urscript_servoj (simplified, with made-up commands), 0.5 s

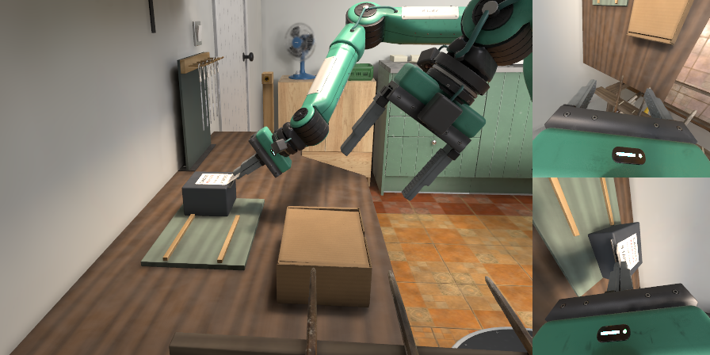R joints 94 26 -129 81 -150 53 22, 813 -231 105, 79 -22 -57, 55 -15 82, 0. L joints 120 55 -124 108 78 -47 -46, 675 295 280, 57 -15 -81, -78 20 -59, 90. Torso joints 644. Base. Camera 899 810 464, -14 -93 -34, -99 15 -2
right: servoj([1.6430, 0.4451, -2.2440, 1.4184, -2.6098, 0.9337, 0.3772])
right: rq_move(255)
left: servoj([2.0862, 0.9637, -2.1710, 1.8778, 1.3641, -0.8243, -0.8036])
left: rq_move(45)
set_torso([0.644])
set_base([0.000, 0.000, 0.0000])

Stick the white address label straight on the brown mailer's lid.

right: servoj([1.7046, 0.4483, -2.2508, 1.4235, -2.5434, 0.9208, 0.3279])
right: rq_move(254)
left: servoj([2.0879, 0.9635, -2.1703, 1.8773, 1.3667, -0.8260, -0.8052])
set_torso([0.643])
